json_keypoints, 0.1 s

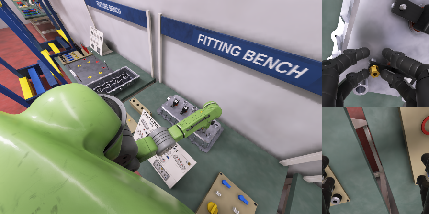R 147 -494 167, 0 0 -100, 42 91 0, 126, tips 18 -74 147, 18 74 147, -18 74 147, -18 -74 147. L 545 29 99, 14 -2 -99, 97 22 13, 16, tips 18 16 147, 18 -16 147, -18 -16 147, -18 16 146. Base. Head 38 53. Camera 90 44 805, 47 37 -80, 61 -79 0
{"right": {"points": [147.0, -494.2, 287.0, 116.0, -560.6, 167.2, 178.0, -428.4, 166.9], "thumb": [18.4, -73.8, 146.7], "index": [18.4, 73.7, 146.7], "middle": [-18.4, 73.7, 146.7], "ring": [-18.4, -73.7, 146.7]}, "left": {"points": [527.6, 31.0, 217.8, 562.0, 32.5, 101.4, 527.4, 24.6, 96.6], "thumb": [18.4, 16.0, 146.6], "index": [18.4, -15.8, 146.7], "middle": [-18.4, -16.4, 146.7], "ring": [-18.4, 16.0, 146.1]}, "base": [0.0, 0.0, 0.000], "head": [0.662, 0.925]}

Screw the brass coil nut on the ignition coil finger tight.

{"right": {"points": [147.2, -494.0, 287.1, 116.2, -560.6, 167.3, 178.2, -428.3, 166.9], "index": [18.4, 73.6, 146.7], "middle": [-18.4, 73.6, 146.7]}, "left": {"points": [520.2, 26.3, 216.2, 550.2, 36.4, 99.0, 523.8, 12.3, 95.7], "thumb": [18.4, 16.1, 147.0], "index": [18.4, -15.9, 147.0], "middle": [-18.4, -16.5, 146.6], "ring": [-18.4, 18.9, 147.3]}, "head": [0.659, 0.924]}
